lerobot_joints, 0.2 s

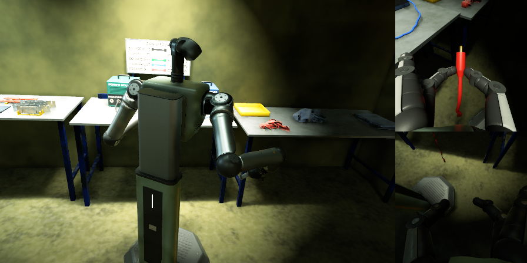R joints -68 19 65 125 -81 14 100, 139 -406 883, 45 49 -75, 74 -67 1, 43, tips 0 -31 144, 23 101 131, 0 30 146, -23 100 131. L joints -19 27 4 137 -47 -34 134, 468 141 956, 72 -51 -47, -58 -82 0, 10, tips 0 13 144, 23 -88 140, 0 -14 146, -23 -84 143. Torso joints 765. Base. Camera -1075 -566 1669, 85 33 -41, 39 -92 7
{"right_j1.pos": -67.6, "right_j2.pos": 19.3, "right_j3.pos": 64.9, "right_j4.pos": 125.1, "right_j5.pos": -81.0, "right_j6.pos": 13.9, "right_j7.pos": 99.8, "right_grip.pos": 34, "right_thumb_x.pos": 0.0, "right_thumb_y.pos": -31.0, "right_thumb_z.pos": 144.5, "right_index_x.pos": 23.0, "right_index_y.pos": 101.0, "right_index_z.pos": 130.7, "right_middle_x.pos": 0.0, "right_middle_y.pos": 29.6, "right_middle_z.pos": 146.1, "right_ring_x.pos": -23.0, "right_ring_y.pos": 100.2, "right_ring_z.pos": 131.3, "left_j1.pos": -18.5, "left_j2.pos": 26.7, "left_j3.pos": 4.2, "left_j4.pos": 136.7, "left_j5.pos": -47.4, "left_j6.pos": -33.6, "left_j7.pos": 134.0, "left_grip.pos": 8, "left_thumb_x.pos": 0.0, "left_thumb_y.pos": 13.3, "left_thumb_z.pos": 143.9, "left_index_x.pos": 23.0, "left_index_y.pos": -88.4, "left_index_z.pos": 140.4, "left_middle_x.pos": 0.0, "left_middle_y.pos": -14.5, "left_middle_z.pos": 146.4, "left_ring_x.pos": -23.0, "left_ring_y.pos": -84.1, "left_ring_z.pos": 143.0, "t1.pos": 765.0, "forward.pos": 0.0, "left.pos": 0.0, "turn_left.pos": 0.0}

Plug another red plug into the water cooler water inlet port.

{"right_j1.pos": -67.3, "right_j2.pos": 19.3, "right_j3.pos": 64.0, "right_j4.pos": 124.4, "right_j5.pos": -80.6, "right_j6.pos": 13.4, "right_j7.pos": 99.1, "right_grip.pos": 34, "right_thumb_x.pos": 0.0, "right_thumb_y.pos": -31.1, "right_thumb_z.pos": 144.4, "right_index_x.pos": 23.0, "right_index_y.pos": 103.2, "right_index_z.pos": 128.5, "right_middle_x.pos": 0.0, "right_middle_y.pos": 29.6, "right_middle_z.pos": 146.1, "right_ring_x.pos": -23.0, "right_ring_y.pos": 103.4, "right_ring_z.pos": 128.2, "left_j1.pos": -19.0, "left_j2.pos": 26.3, "left_j3.pos": 4.1, "left_j4.pos": 136.1, "left_j5.pos": -46.7, "left_j6.pos": -33.4, "left_j7.pos": 132.6, "left_grip.pos": 0, "left_thumb_x.pos": 0.0, "left_thumb_y.pos": -12.1, "left_thumb_z.pos": 130.2, "left_index_x.pos": 23.0, "left_index_y.pos": -87.8, "left_index_z.pos": 141.1, "left_middle_x.pos": 0.0, "left_middle_y.pos": 24.5, "left_middle_z.pos": 121.5, "left_ring_x.pos": -23.0, "left_ring_y.pos": -88.3, "left_ring_z.pos": 140.2, "t1.pos": 790.5, "forward.pos": 0.1, "left.pos": 0.0, "turn_left.pos": 0.0}
